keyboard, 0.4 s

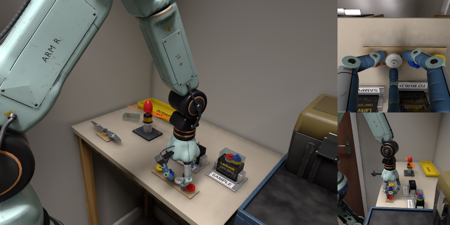R 60 484 549, 0 100 0, -29 0 96, 34, tips 0 -25 147, 22 13 147, -22 13 146. Base. Camera 510, 2 44 90, 100 -5 0

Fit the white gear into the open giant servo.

> f1 x5 thumb 0 6 0 index -4 -2 -1 middle 4 -2 -1
